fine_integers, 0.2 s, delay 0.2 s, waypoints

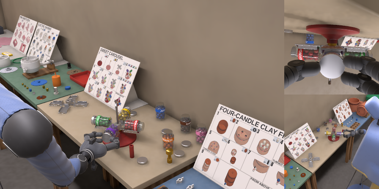R 608 -349 81, 79 59 -14, -60 80 0, 34, tips 0 -30 159, 15 27 161, -15 27 160. Base. Camera -6 -1582 899, 50 76 -41, 82 -57 -5
60842,-34948,8133,-5439,16495,4738,3428,0,-2972,15896,1517,2741,16068,-1517,2672,16014,0,0,0

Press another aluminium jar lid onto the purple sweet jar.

61372,-34603,8150,-5089,15780,4868,1929,0,-1572,15170,1517,1562,15615,-1517,1480,15511,3,-4,3
